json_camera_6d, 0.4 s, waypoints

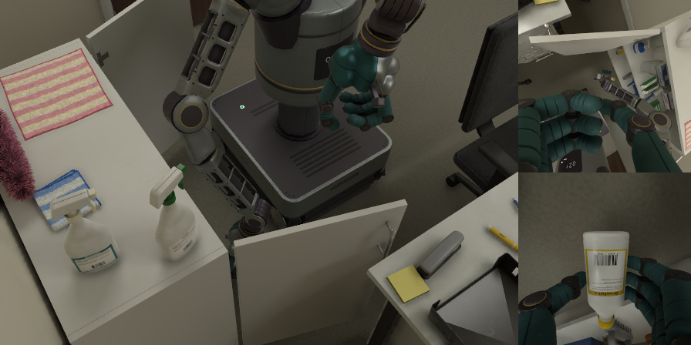R -91 328 2119, -25 56 79, -2 81 -58, 72, tips 0 -48 232, 37 52 235, 0 52 235, -37 52 235. L 182 -123 1344, -26 62 74, -95 -5 -30, 0, tips 0 0 232, 37 -17 173, 0 -17 173, -37 -17 173. Camera 2057, -1 -58 -82
{"right": {"position": [-0.091, 0.328, 2.119], "rotation": [0.968, 0.162, 0.190, -0.022, 0.813, -0.582], "gripper": 0.072, "thumb": [0.000, -0.048, 0.232], "index": [0.037, 0.052, 0.235], "middle": [0.000, 0.052, 0.235], "ring": [-0.037, 0.052, 0.235]}, "left": {"position": [0.182, -0.123, 1.344], "rotation": [0.151, 0.783, -0.603, -0.953, -0.047, -0.299], "gripper": 0.000, "thumb": [0.000, 0.000, 0.232], "index": [0.037, -0.017, 0.173], "middle": [0.000, -0.017, 0.173], "ring": [-0.037, -0.017, 0.173]}}

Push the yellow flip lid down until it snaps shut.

{"right": {"position": [-0.060, 0.285, 2.021], "rotation": [0.838, 0.378, 0.392, -0.100, 0.814, -0.572], "gripper": 0.058, "thumb": [0.000, -0.030, 0.227], "index": [0.037, 0.042, 0.233], "middle": [0.000, 0.041, 0.233], "ring": [-0.037, 0.042, 0.233]}, "left": {"position": [0.182, -0.123, 1.344], "rotation": [0.152, 0.782, -0.604, -0.953, -0.047, -0.299], "gripper": 0.000, "thumb": [0.000, 0.000, 0.232], "index": [0.037, -0.018, 0.173], "middle": [0.000, -0.017, 0.173], "ring": [-0.037, -0.018, 0.173]}}
